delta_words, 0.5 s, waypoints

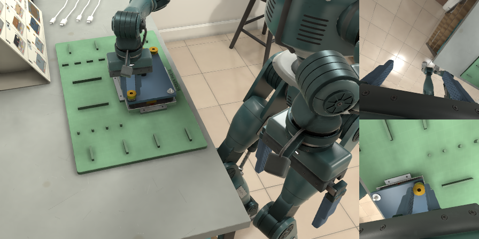R -105 765 892, 0 100 0, -97 0 -25, 25. L 184 523 389, 0 100 0, -58 0 81, 110. Base. Camera 842, 2 70 72, 100 -3 0

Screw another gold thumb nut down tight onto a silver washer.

R left 1 down 1 near 1 cw 1 open 15 L right 0
